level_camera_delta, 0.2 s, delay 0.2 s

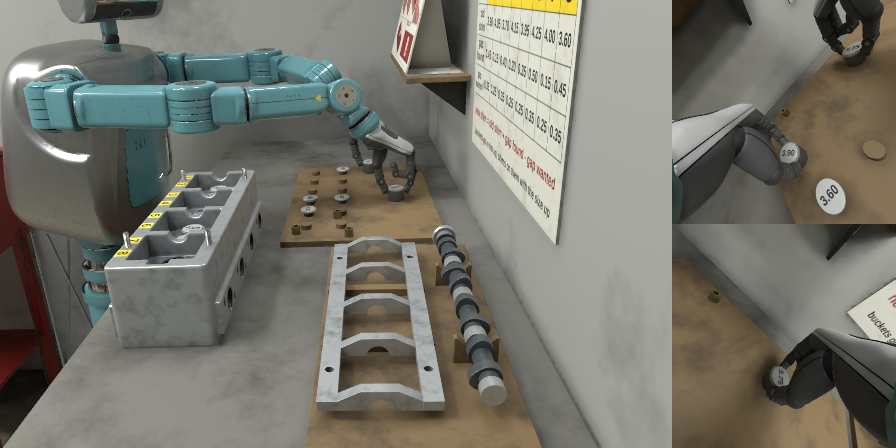R 108 390 1153, 1 100 0, 100 -1 -1, 16, tips 15 25 124, 15 70 125, 7 43 69. L 66 389 1358, 2 100 -1, -98 2 18, 17, tips 15 -24 124, 16 -69 125, 7 -44 69. Base. Camera 430, -2 38 93, 100 4 0

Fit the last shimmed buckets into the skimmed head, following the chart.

R500462500500500500485t501511498i501488498m500500495 L500493500500500500485t501488497i502512497m500500495 B500500500
